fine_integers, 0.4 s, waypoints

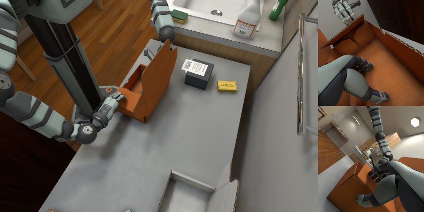R 390 -216 89, 2 64 -77, 2 77 64, 52, tips 12 8 104, 18 71 105, 3 72 105, -11 71 102. L 434 -43 18, -26 1 -97, -5 100 2, 66, tips 13 0 104, 18 -78 105, 3 -78 105, -10 -80 102. Base. Camera 737 -546 773, -23 49 -84, 91 43 0
38966,-21555,8934,390,29490,10573,5154,1237,756,10419,1762,7120,10531,318,7219,10505,-1063,7146,10226,43448,-4343,1826,749,-28801,-204,6571,1253,3,10450,1791,-7810,10521,330,-7846,10482,-1006,-7951,10173,0,0,0

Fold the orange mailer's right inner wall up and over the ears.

38944,-21306,6885,425,30018,9015,5121,1242,746,10419,1763,7140,10531,312,7094,10550,-1010,7148,10214,42999,-4002,640,863,-29769,-691,6786,1264,38,10451,1727,-7802,10563,203,-8358,10682,-1106,-7749,10273,10,-5,-4
